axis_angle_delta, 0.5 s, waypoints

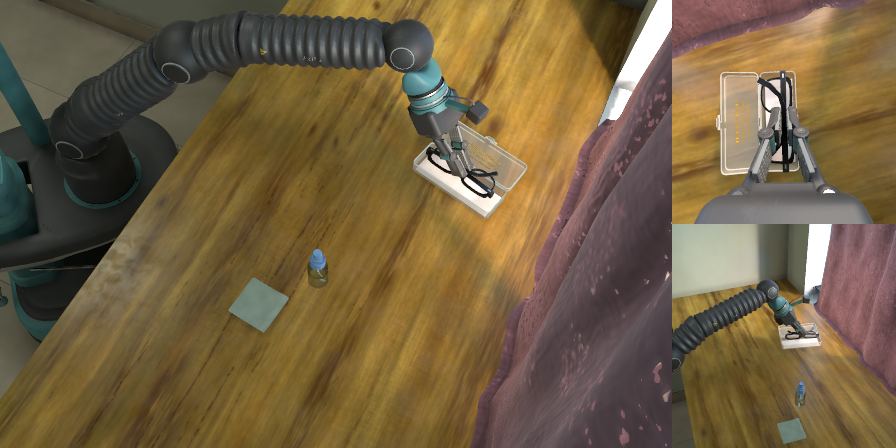R 682 -465 70, 30 -50 -82, -86 -51 0, 6. Camera 251 -1048 1098, 17 46 -87, 95 -32 1

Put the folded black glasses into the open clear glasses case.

position: 0.1 0.2 -3.7; rotation: -0.12 -0.94 0.30 1.6; gripper: 1.3
